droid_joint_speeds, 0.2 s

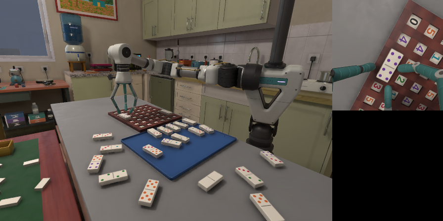R joints 95 94 -65 83 -92 106 5, 440 -624 57, 0 0 -100, -96 27 0, 47, tips 0 -33 199, 24 15 199, -24 15 198. Torso joints 178. Base. Camera 1035 11 330, -80 -52 -30, -55 84 2

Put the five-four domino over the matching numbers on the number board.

[0.06, -0.51, 0.14, -0.17, -0.16, 0.17, 0.60, 0.73, 0.000, 0.013, 0.000, 0.005, 0.000, 0.004, -0.005, 0.001, 0.003, 0.000, 0.000, 0.000, 0.00]
